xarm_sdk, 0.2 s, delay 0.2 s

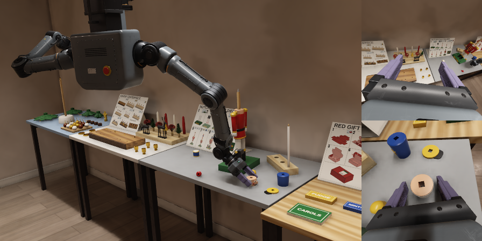R 223 -631 802, -3 -77 -64, -100 4 0, 75. L 385 452 1428, 69 -55 -48, -62 -78 0, 94. Base. Camera -1369 -1187 1532, 84 49 -23, 49 -87 -7
right.set_servo_cartesian([222.7, -630.9, 801.6, 179.9, -50.1, -91.9])
right.set_gripper_position(675)
left.set_servo_cartesian([384.7, 451.9, 1428.0, 179.9, -61.3, -38.4])
left.set_gripper_position(850)
base.move(0.0, 0.0, 0.0)

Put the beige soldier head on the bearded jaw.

right.set_servo_cartesian([222.7, -630.9, 801.7, 179.9, -50.1, -91.6])
right.set_gripper_position(314)
left.set_servo_cartesian([384.6, 451.9, 1428.0, 179.9, -61.3, -38.4])
